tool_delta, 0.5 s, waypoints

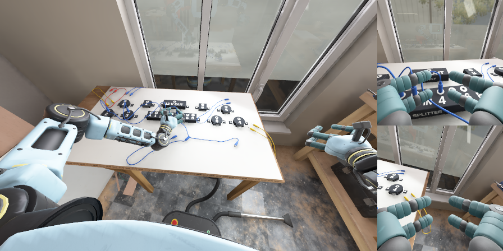R 476 357 273, 19 36 91, 96 -28 -9, 26, tips 19 -21 109, 19 21 109, -19 21 109, -19 -21 109. L -77 485 510, 23 5 97, 97 0 -23, 26, tips 19 21 109, 19 -21 109, -19 -21 109, -19 21 109. Base. Head 12 50. Camera 588, 0 77 64, 100 0 0

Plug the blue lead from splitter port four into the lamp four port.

R500500500500500500499t500501500i500500500m500500500r500500500 L672500483500500500501t500500500i500500500m500500500r500500500
